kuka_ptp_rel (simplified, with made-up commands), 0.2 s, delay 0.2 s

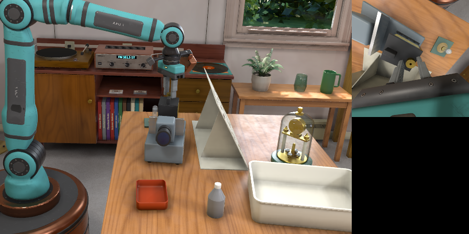R joints -19 -1 102 0 79 -37, 609 191 200, 0 0 -100, -84 55 0, 34. Camera 1094 -1246 725, -28 88 -38, 95 32 5

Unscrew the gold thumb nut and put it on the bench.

PTP_REL {A1 0.03, A2 -0.03, A3 0.05, A4 0.13, A5 -0.20, A6 23.49}
